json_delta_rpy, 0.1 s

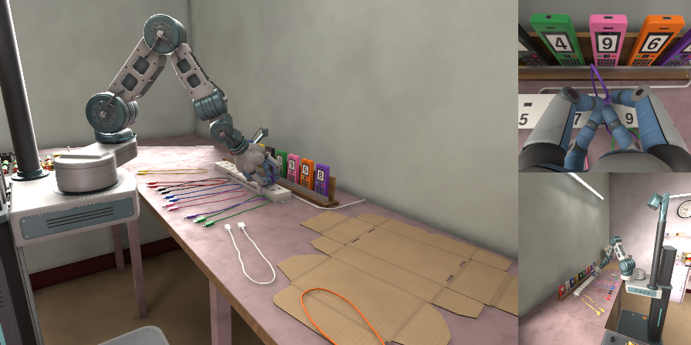R 601 -35 51, 66 -2 -75, -55 -70 -46, 0, tips 0 -12 151, 24 0 157, 0 5 150, -10 0 152. Base. Camera -41 -921 416, 54 79 -30, 83 -56 1

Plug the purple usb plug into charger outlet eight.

{"arm": {"position": {"x": -0.6, "y": 1.0, "z": -2.7}}}
